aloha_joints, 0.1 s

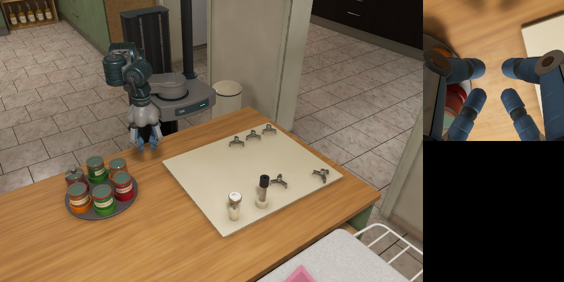R joints 118 -90 55 34 -68 90 16, 439 -306 128, 1 -1 -100, 91 41 0, 33, tips 0 -26 157, 26 0 158, 0 26 157, -25 0 157. Torso joints 579. Base. Camera 1382 -676 847, -67 46 -58, 56 83 0
[2.053, -1.576, 0.963, 0.598, -1.179, 1.575, 0.284, 0.20, 0.000, -0.026, 0.157, 0.026, 0.000, 0.158, 0.000, 0.026, 0.157, -0.025, 0.000, 0.157, 0.579, 0.000, 0.000, 0.000]

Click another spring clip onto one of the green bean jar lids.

[2.097, -1.730, 0.967, 0.602, -1.173, 1.569, 0.379, 0.20, 0.000, -0.026, 0.157, 0.025, 0.000, 0.157, 0.000, 0.025, 0.157, -0.026, 0.000, 0.156, 0.579, 0.000, 0.000, 0.000]
